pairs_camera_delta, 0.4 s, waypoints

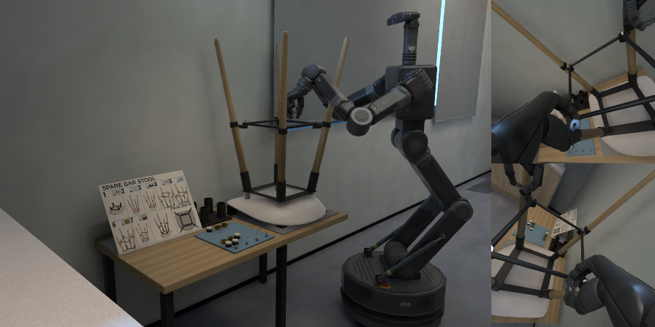R 257 -277 2254, 0 97 25, -91 11 -41, 16, tips 14 29 125, 24 59 125, 6 61 125, -10 43 56, -22 41 51. L 225 -220 1951, 0 99 17, 89 8 -46, 16, tips 14 -31 124, 24 -60 125, 6 -62 125, -10 -43 56, -22 -42 51. Base. Camera 1266, 0 -98 -21

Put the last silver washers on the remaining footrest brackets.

R: position x=-78 y=-18 z=+22 rotation rx=+0.8 ry=+8.2 rz=+2.2 grip=-15 thumb thumb_x=+2 thumb_y=+21 thumb_z=-7 index index_x=-1 index_y=-8 index_z=-3 middle middle_x=-1 middle_y=-11 middle_z=-5 ring ring_x=+0 ring_y=+0 ring_z=+0 little little_x=+1 little_y=-1 little_z=+1 | L: position x=-55 y=-2 z=-12 rotation rx=-0.5 ry=-7.1 rz=-1.4 grip=-15 thumb thumb_x=+1 thumb_y=-17 thumb_z=-5 index index_x=-1 index_y=+9 index_z=-3 middle middle_x=+0 middle_y=+10 middle_z=-4 ring ring_x=+0 ring_y=+0 ring_z=+0 little little_x=+1 little_y=+1 little_z=+1 | base forward=+0 left=+0 turn_left=+0.0
